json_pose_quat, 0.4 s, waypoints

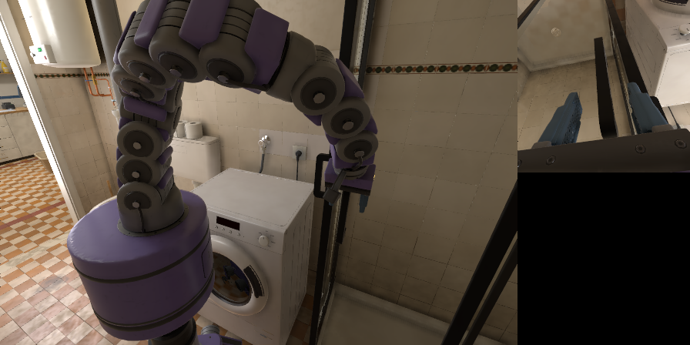R 532 -97 1148, 25 36 -90, -82 57 0, 60. Base. Camera 263 -575 1452, 9 91 -40, 99 -11 -2
{"arm": {"position": [0.532, -0.097, 1.148], "rotation": [0.198, -0.451, 0.864, 0.105], "gripper": 0.060}, "base": [0.000, 0.000, 0.000]}

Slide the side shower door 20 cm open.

{"arm": {"position": [0.533, -0.094, 1.145], "rotation": [0.199, -0.446, 0.866, 0.105]}}
